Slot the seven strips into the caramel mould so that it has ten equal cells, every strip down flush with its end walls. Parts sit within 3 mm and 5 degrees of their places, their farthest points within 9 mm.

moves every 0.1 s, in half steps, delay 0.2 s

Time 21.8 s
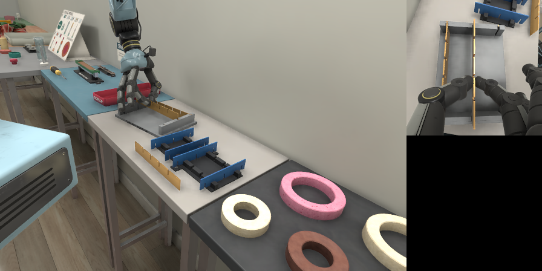C527 R457576461537585461435493424000t500488675i530595676m500508677r470594676e449440403

R498506499
R499508502
R501510503
R500510500
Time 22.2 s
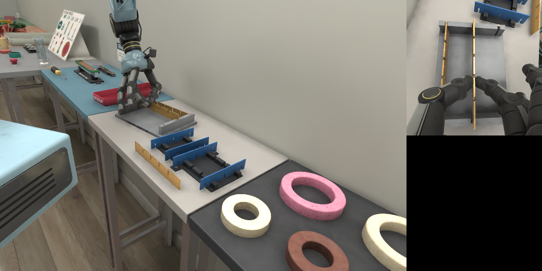C527 R457577461536585461435493424000t500488675i530595676m500508677r470594676e449441403

R500512500
R500512500
R500512500
R500512500
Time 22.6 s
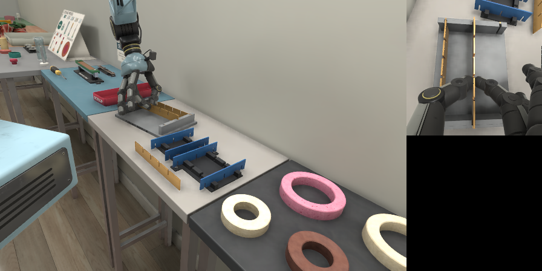C527 R457579461537584461435493424000t500488675i530595676m500508677r470594676e449443404

R500512500
R500510500
R500506500
hold
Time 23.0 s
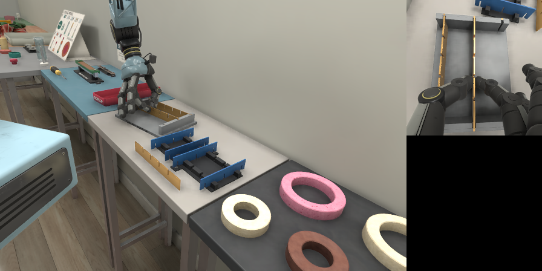C527 R457582461537584461435493424000t500488675i530595676m500508677r470594676e449444405

hold
Rt500508497m500487495
R500500500t500499500m500499500
Rm500501500
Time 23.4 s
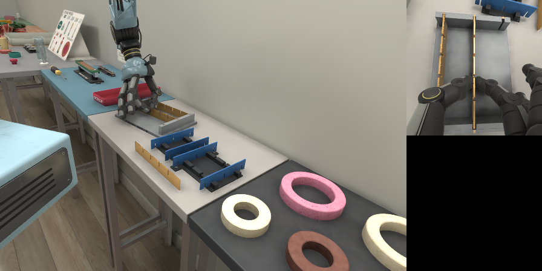C527 R457582461537584461435493424000t500488675i530595676m500508677r470594676e449444405

hold
Rt500499499m500500499
Rt500499500i500502499m500501500r500502499
Rt500496500i500504498m500504500r500504498
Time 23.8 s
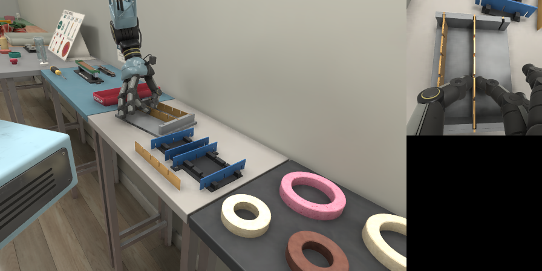C527 R457582461537584461435493424001t500487675i530595676m500510678r470594676e449444405

R500490500t500496500m500505499
R500476500i500506497m500504499r500506498
R502460497t500499500i500514492m500502500r500513493
R502452492t500500501i500516490m500501501r500515491
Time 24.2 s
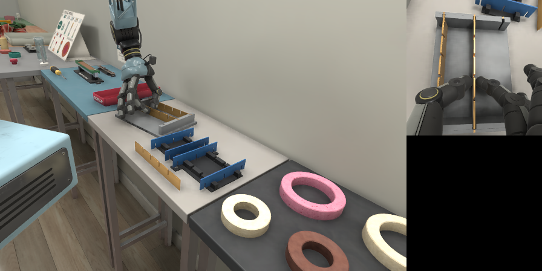C527 R457580461537584461435493424008t500483675i530599674m500514677r470598674e449443404

R506454471498502499500t500500501i500516490m500501501r500516490
R511462441497506501500i500512492r500512492
R515472415497508501500i500509493r500509493
R517480403496510500500i500506495r500508494
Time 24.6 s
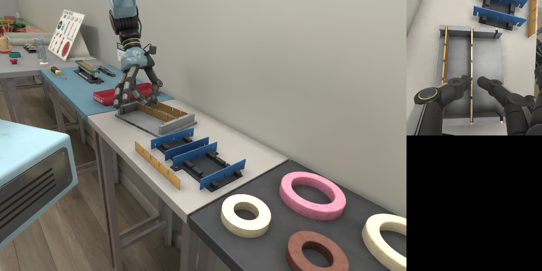C527 R458572457536584460435493425010t500482676i530616664m500516678r470615665e450434398

R518486398497510498500i500505496
R519492397496510500500t500499500e518456452
R518496394496510500500e518460455
R520500395496510500500
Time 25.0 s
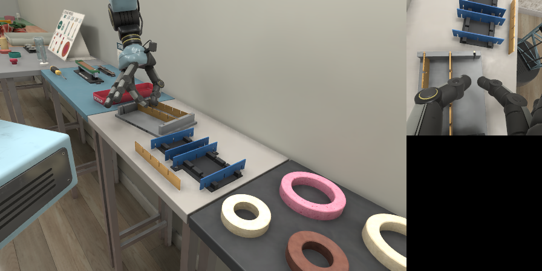C527 R462568437534583457430492429010t500482676i530625657m500516678r470625657e452423388

R519502397496510500500
R517504396496510500500r500501499
R519508397496510500500
R519512401496510500500
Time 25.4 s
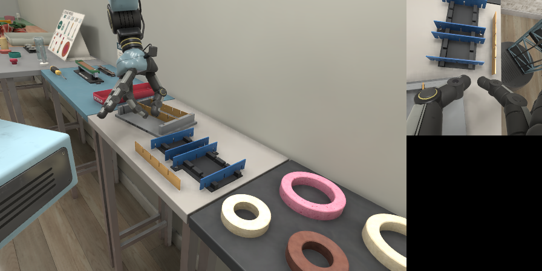C527 R466568414532582453425491434011t500481676i530625657m500516678r470624658e455416379

R515516415496508500500
R512518435497506498500r500502498
R508520456498504499500
R504520474
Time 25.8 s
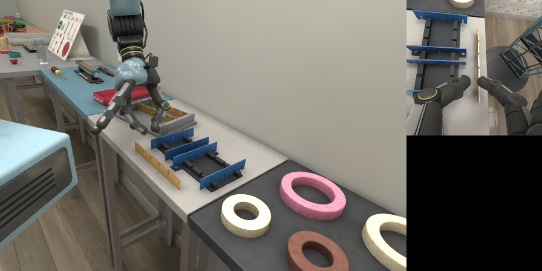C527 R469571395529581449421490439011t500481676i530625657m500516678r470623658e456413374

R502516489
R499512497
R500506500
hold
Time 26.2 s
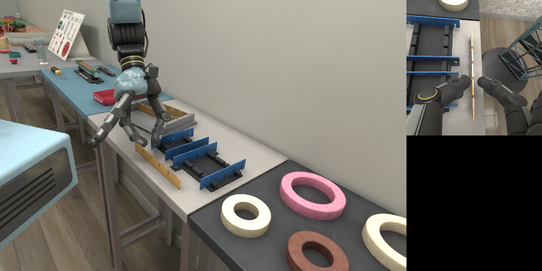C527 R470574390529581448420490440011t500481676i530625657m500516678r470623659e457414376

R500500500
hold
hold
R500506500
R498516499
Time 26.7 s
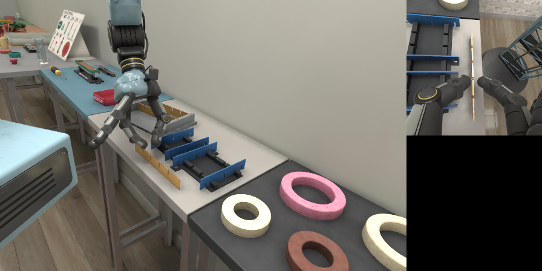C527 R470575390529581448420490440011t500481676i530625657m500516678r470623659e457414376

R497526501
R497532501498502499500
R500530500
R500524500500500500500r500502498
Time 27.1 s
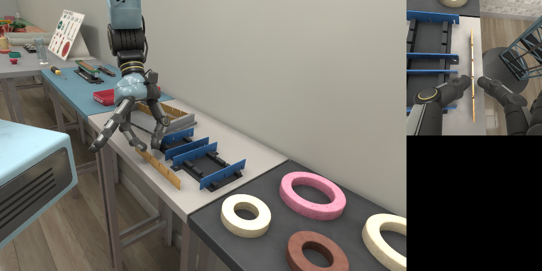C527 R470579390529580448420490440011t500481676i530625657m500516678r470623659e458418380

R500516500t500504500m500497500
R500510500t500505500m500495500
R500506500
R500504500t500505500m500495500
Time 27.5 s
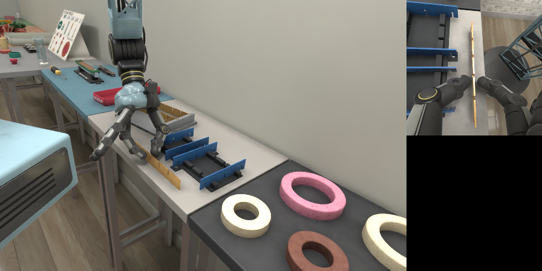C527 R470583390529580447420490441008t500483676i530625657m500515678r470622659e459421383

Rt500505500m500495500
Rt500502500
Rt500505497i500498502m500490495r500501499
R500490500t500511494i500495505m500481490r500497502
